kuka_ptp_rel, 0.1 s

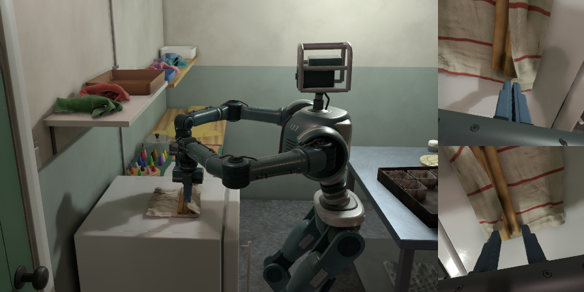R joints 94 16 -91 71 91 -90 -35, 551 -62 112, 4 0 -100, 100 0 4, 33. L joints 87 29 -88 88 86 -89 -32, 511 117 73, 4 0 -100, -100 2 -4, 2. Torso joints 367. Base. Camera 320 1575 773, 5 -95 -32, -100 -5 0

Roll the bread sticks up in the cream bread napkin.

L: PTP_REL {A1 0.09, A2 1.39, A3 0.01, A4 3.45, A5 -1.42, A6 0.80, A7 2.09}
L: GRIP(1.4)
